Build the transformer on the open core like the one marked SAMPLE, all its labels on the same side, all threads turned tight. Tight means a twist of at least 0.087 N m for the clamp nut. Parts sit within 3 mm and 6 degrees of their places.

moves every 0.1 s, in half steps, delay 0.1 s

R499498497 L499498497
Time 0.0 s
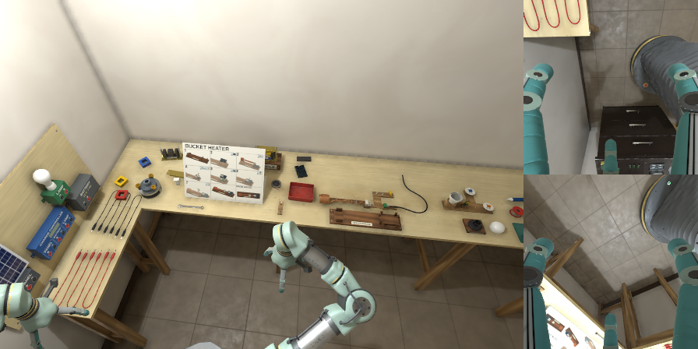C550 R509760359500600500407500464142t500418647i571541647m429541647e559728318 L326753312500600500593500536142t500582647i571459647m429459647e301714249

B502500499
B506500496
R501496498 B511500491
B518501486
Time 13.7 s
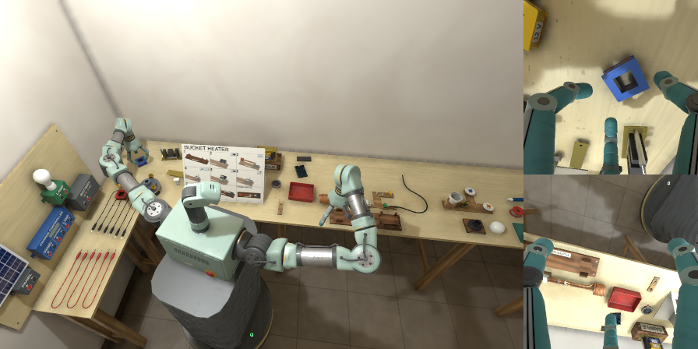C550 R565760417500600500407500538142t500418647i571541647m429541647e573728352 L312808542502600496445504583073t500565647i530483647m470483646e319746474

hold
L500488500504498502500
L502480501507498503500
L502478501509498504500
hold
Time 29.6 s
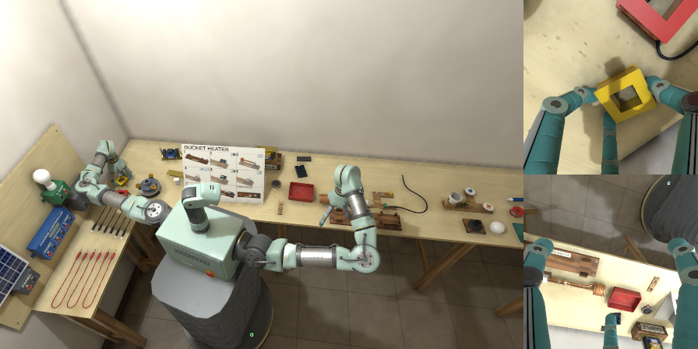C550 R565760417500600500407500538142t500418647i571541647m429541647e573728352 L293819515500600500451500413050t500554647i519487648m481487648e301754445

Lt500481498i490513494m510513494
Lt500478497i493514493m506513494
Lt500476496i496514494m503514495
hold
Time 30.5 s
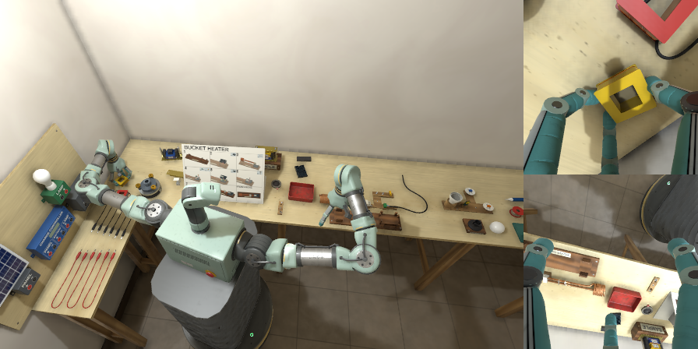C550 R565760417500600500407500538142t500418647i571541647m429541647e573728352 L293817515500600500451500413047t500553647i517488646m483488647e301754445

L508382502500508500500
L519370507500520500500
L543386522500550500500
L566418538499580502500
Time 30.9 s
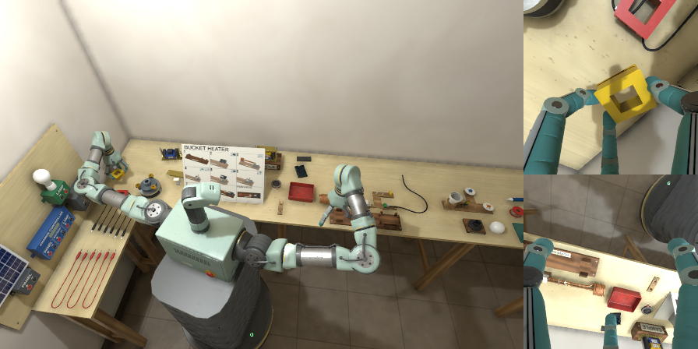C550 R565760416500600500407500538142t500418647i571541647m429541647e573728352 L294801515501600500448500414047t500553647i517488646m483488647e301752446

L584456551499604502500
L593478557499614502500
L594492558500616500500e536478559
L594496558500616500500e539476558
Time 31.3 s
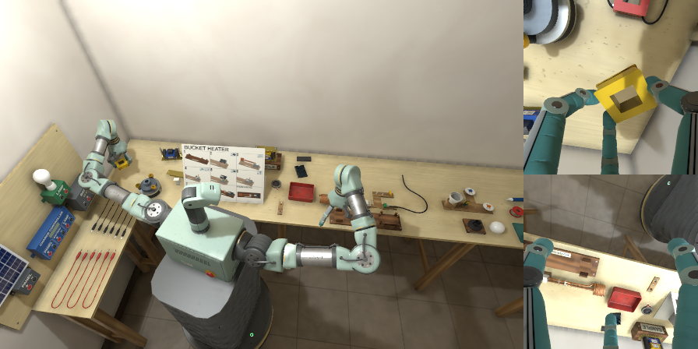C550 R565760417500600500407500538142t500418647i571541647m429541647e573728352 L305792522500600500415500448047t500553647i517488646m483488647e305749454

L594496558500616500500e541472559
L594496558500618500500
L594494558500618500500
L594494558500618500500
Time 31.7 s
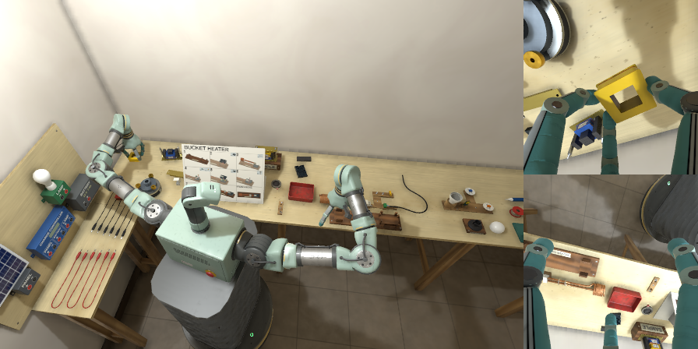C550 R565760417500600500407500538142t500418647i571541647m429541647e573728352 L320792532500600499400500509047t500553647i517488646m483488647e311745463

L594496558500616500500
L593496557503616499500
L592498554503614499500
L586500552501608498500
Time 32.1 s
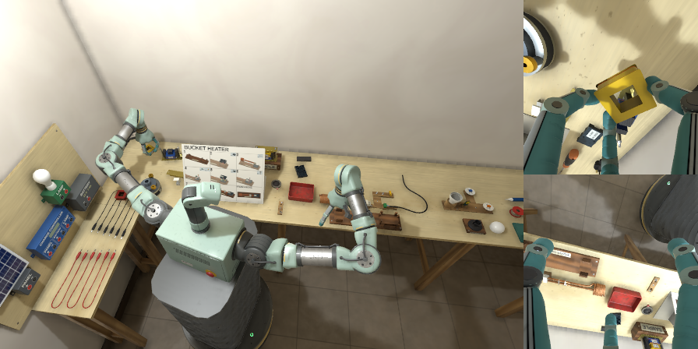C550 R565760417500600500407500538142t500418647i571541647m429541647e573728352 L335791541499600499426500567047t500553647i517488646m483488647e320742474

L578506546500598500500
L567512540500584500500
L551522528502564501500
L534526521502544501500
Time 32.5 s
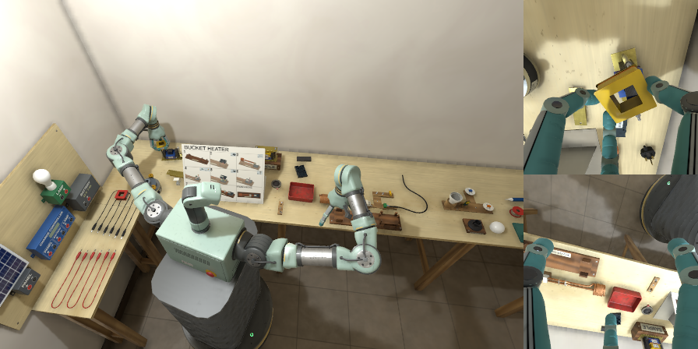C550 R565760417500600500407500538142t500418647i571541647m429541647e573728352 L349793549500600499473501596047t500553647i517488646m483488647e329740482

L519522511503524499500
L509512504501512498500
hold
hold
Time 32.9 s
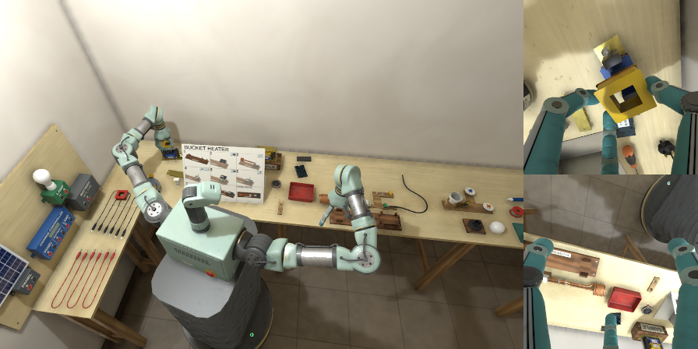C550 R565760417500600500407500538142t500418647i571541647m429541647e573728352 L353797552500600500493500600047t500553647i517488646m483488647e333741485

hold
L497502496503500499500
L495510497504500497500
L495520497
L496526498
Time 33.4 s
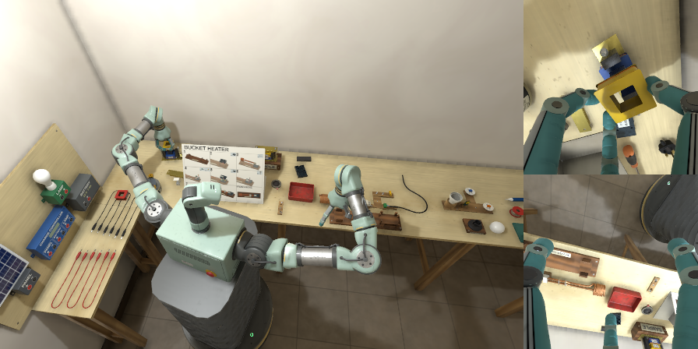C550 R565760417500600500407500538142t500418647i571541647m429541647e573728352 L353798552500600501494499600047t500553647i517488646m483488647e332742484

L498526499
L501524498
L501520498
L501516498
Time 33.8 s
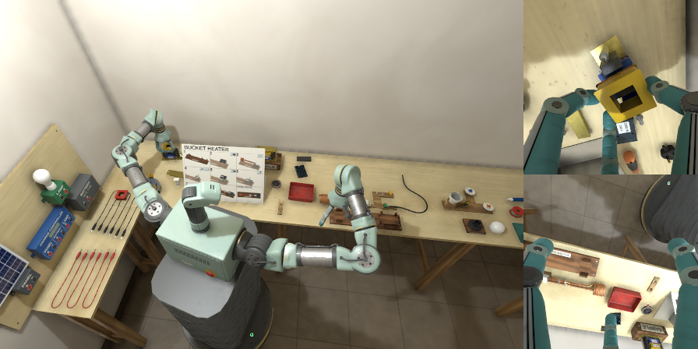C550 R565760417500600500407500538142t500418647i571541647m429541647e573728352 L353802553501600501494499600047t500553647i517488646m483488647e331744484

L499514497
L499514497
L499516497
L499518497
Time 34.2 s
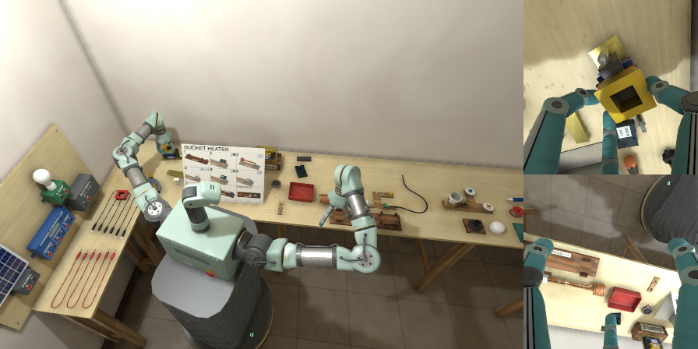C550 R565760417500600500407500538142t500418647i571541647m429541647e573728352 L353805553501600501494499600047t500553647i517488646m483488647e331746484

L499518497
L499516497
L501512498
L501508498
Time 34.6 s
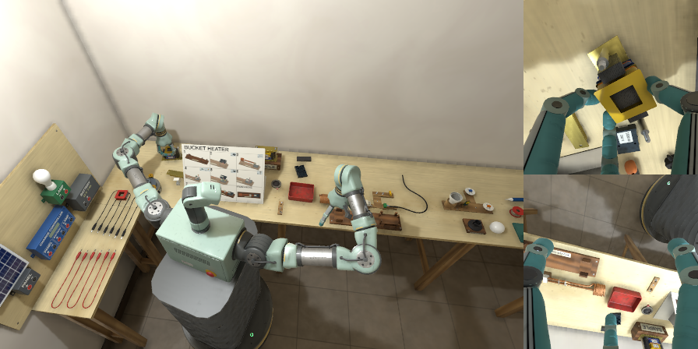C550 R565760417500600500407500538142t500418647i571541647m429541647e573728352 L353809552501600501494499600047t500553647i517488646m483488647e331747484

hold
hold
hold
Lt500511500i510494500m490494500
Lt500519498i508495498m491495499
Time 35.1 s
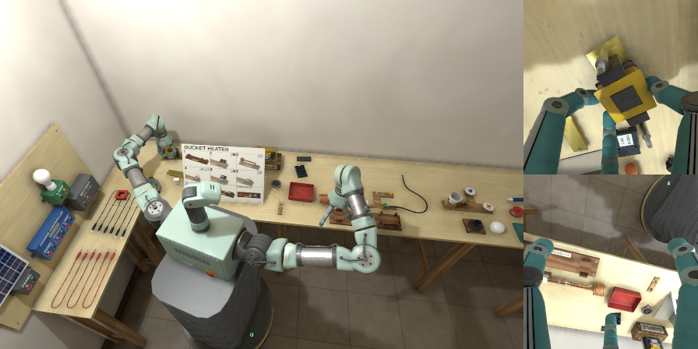C550 R565760417500600500407500538142t500418647i571541647m429541647e573728352 L353810553501600501494499600047t500553647i516488646m483488647e331748484

Lt500523496m492495498
L499498497t500516497i510495499m490494499
Lt500500501i510496501m491496500
Lt500492503i508498502m494498501
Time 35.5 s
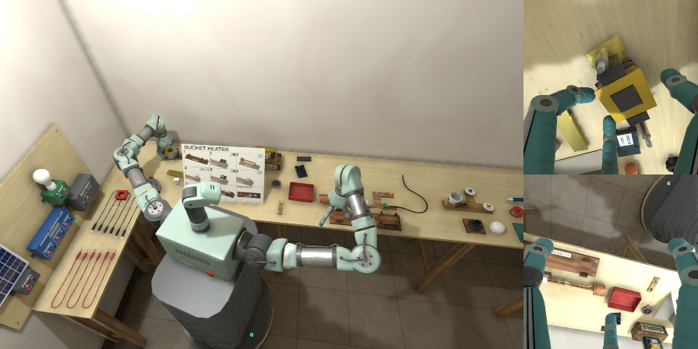C550 R565760416500600500407500538142t500418647i571541647m429541647e573728352 L353810553501600501494499600075t500574644i525483645m474483646e331748484

hold
Lt500495501
Lm500501500
hold
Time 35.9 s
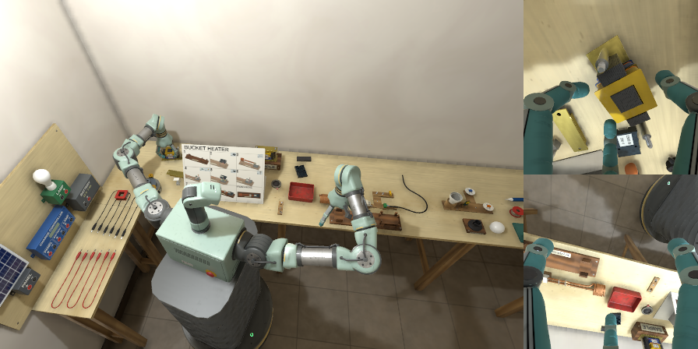C550 R565760417500600500407500538142t500418647i571541647m429541647e573728352 L353810552501600501494499600079t500566647i533481647m468480647e331748484

Lt500499500
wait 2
L499482497
L499466497
L499440497
L504424497
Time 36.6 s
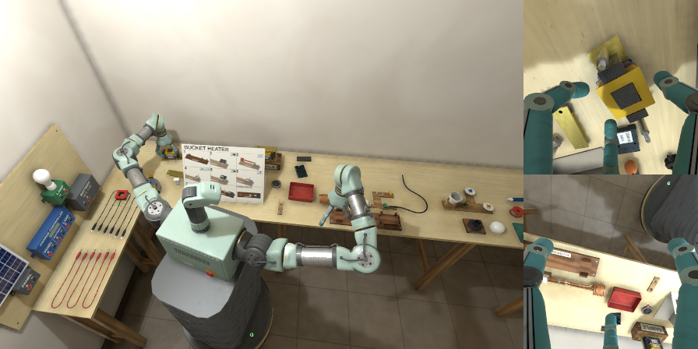C550 R565760417500600500407500538142t500418647i571541647m429541647e573728352 L353808552501600501494499600078t500565647i533481647m467481647e331747484

L518406495500502500500
L539398492500504500500
L573400486499506502500
L602412480499508502500
